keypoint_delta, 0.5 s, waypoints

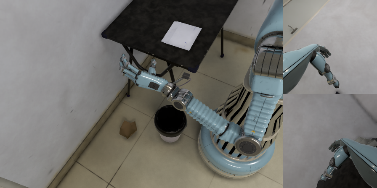R 226 739 1132, -87 11 -47, -48 -28 83, 108, tips 16 23 126, 25 155 127, 7 155 127, -11 156 122, -28 156 103. L -82 751 639, -16 7 98, 91 40 12, 108, tips 16 -23 126, 25 -155 127, 7 -155 127, -11 -156 122, -28 -156 103. Camera 1728, -8 84 53, 100 9 0

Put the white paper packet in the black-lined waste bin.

R498499502499501500499501500 L517546587522558468516569511
